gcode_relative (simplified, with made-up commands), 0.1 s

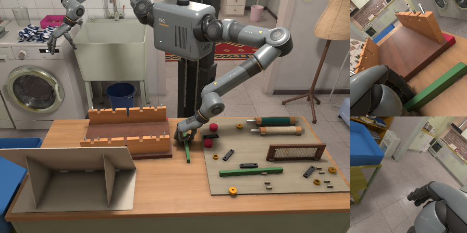R 424 -509 224, 0 0 -100, 91 -42 0, 96, tips 17 -13 122, 29 106 123, 6 107 125, -18 107 121. L 428 298 19, 0 0 -100, -65 76 0, 19, tips 17 -29 123, 25 -65 124, 6 -63 125, -13 -40 67. Base. Camera 1207 816 839, -65 -48 -60, -60 80 1

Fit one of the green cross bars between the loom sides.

T2 G91 G1 X0.0 Y0.0 Z0.0 A0.0 B0.0 C0.0 S12.6
T2 M100 (thumb) 0.0 -1.3 0.0
T2 M100 (index) -0.1 0.9 0.0
T2 M100 (middle) 0.0 1.1 0.0
